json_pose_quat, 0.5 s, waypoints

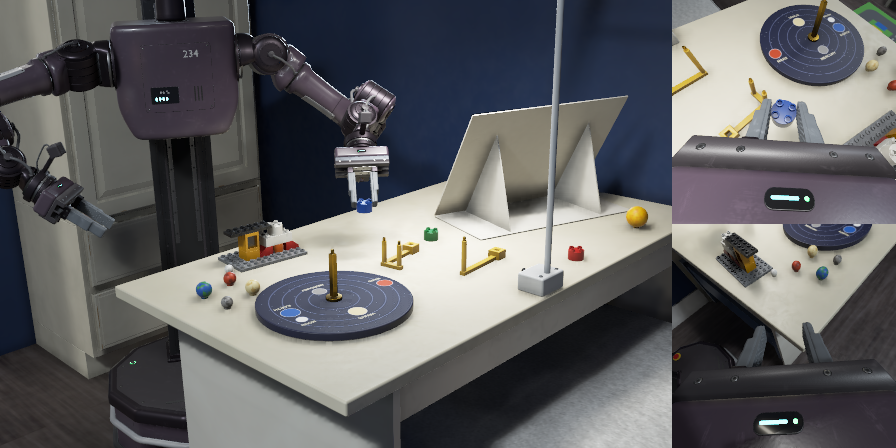R 557 -186 111, 22 79 -58, 96 -26 0, 45. L 584 327 120, 76 -16 -63, -21 -98 0, 30. Base. Camera 2159 -95 604, -93 21 -31, 23 97 -3
{"right": {"position": [0.557, -0.186, 0.111], "rotation": [0.279, -0.706, -0.539, -0.366], "gripper": 0.045}, "left": {"position": [0.584, 0.327, 0.120], "rotation": [0.046, 0.897, -0.094, 0.430], "gripper": 0.030}, "base": [0.000, 0.000, 0.000]}

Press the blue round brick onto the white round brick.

{"right": {"position": [0.557, -0.186, 0.112]}, "left": {"position": [0.501, 0.204, 0.117], "rotation": [0.168, 0.832, -0.354, 0.393], "gripper": 0.000}}
